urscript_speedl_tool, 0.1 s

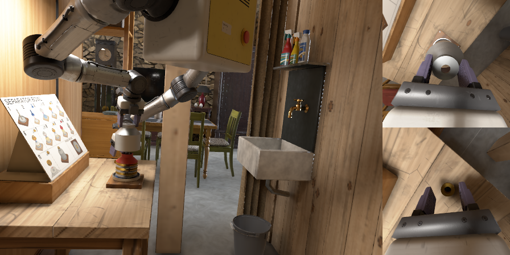R -351 345 1348, -31 92 24, 61 0 79, 52. L -244 153 1082, -17 94 28, 86 0 52, 55. Base. Camera 404, 1 14 99, 100 -7 0

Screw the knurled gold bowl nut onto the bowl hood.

speedl(in_tool([0.000, 0.000, 0.000, 0.00, 0.00, 0.00]), a=5) # right
rq_move(114) # right
speedl(in_tool([-0.004, 0.002, 0.014, 0.00, 0.00, 0.00]), a=5) # left
rq_move(134) # left
set_base([0.000, 0.000, 0.00])
